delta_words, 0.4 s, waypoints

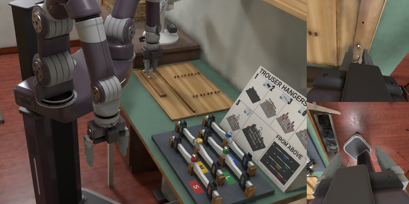R -94 720 841, 0 100 0, -86 0 -52, 94. L 35 863 1666, 0 100 -1, -92 -1 -40, 28. Base. Camera 931, 3 53 85, 100 -6 0

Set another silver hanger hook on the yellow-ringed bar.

R right 0 tipaway 0 L down 2 tipaway 0 B500500500
